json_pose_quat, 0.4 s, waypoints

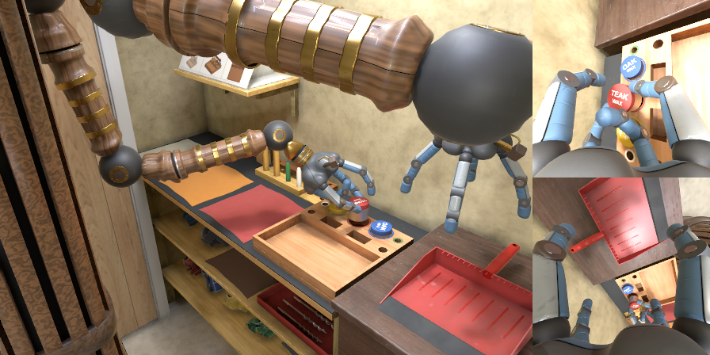R 597 -493 1075, 0 0 -100, -35 94 0, 195, tips 0 -110 179, 109 0 179, 0 109 179, -109 0 179. L 655 -178 908, 46 -60 -66, -79 -61 0, 51, tips 0 33 179, 50 0 179, -1 -38 185, 26 0 114. Base. Camera -171 -857 1531, 54 71 -46, 78 -63 -5
{"right": {"position": [0.597, -0.493, 1.075], "rotation": [0.001, 0.178, -0.984, -0.002], "gripper": 0.195, "thumb": [0.000, -0.110, 0.179], "index": [0.109, 0.000, 0.179], "middle": [0.000, 0.109, 0.179], "ring": [-0.109, 0.000, 0.179]}, "left": {"position": [0.655, -0.178, 0.908], "rotation": [0.185, 0.817, -0.402, 0.371], "gripper": 0.051, "thumb": [0.000, 0.033, 0.179], "index": [0.050, 0.000, 0.179], "middle": [-0.001, -0.038, 0.185], "ring": [0.026, 0.000, 0.114]}, "base": [0.000, 0.000, 0.000]}

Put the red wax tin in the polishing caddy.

{"left": {"position": [0.656, -0.179, 0.903], "rotation": [0.184, 0.817, -0.401, 0.372], "gripper": 0.036, "thumb": [0.000, 0.029, 0.178], "middle": [0.000, -0.033, 0.183]}}
